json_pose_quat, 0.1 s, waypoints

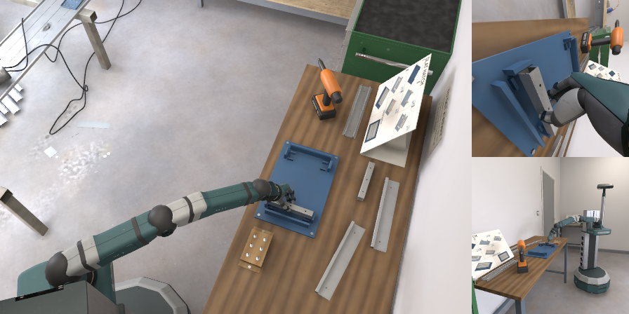R 188 -800 54, -46 -35 -82, 80 -56 -21, 19, tips 16 28 124, 24 63 126, 7 62 125. Base. Camera -448 -473 1542, 52 -10 -85, -24 -97 -3
{"arm": {"position": [0.188, -0.800, 0.054], "rotation": [0.044, 0.832, 0.465, -0.299], "gripper": 0.019, "thumb": [0.016, 0.028, 0.124], "index": [0.024, 0.063, 0.126], "middle": [0.007, 0.062, 0.125]}, "base": [0.000, 0.000, 0.000]}

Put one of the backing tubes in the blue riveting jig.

{"arm": {"position": [0.188, -0.800, 0.041], "rotation": [0.043, 0.832, 0.466, -0.299], "gripper": 0.005, "thumb": [0.019, 0.051, 0.117], "index": [0.022, 0.050, 0.121], "middle": [0.006, 0.052, 0.121]}, "base": [0.001, 0.000, 0.001]}
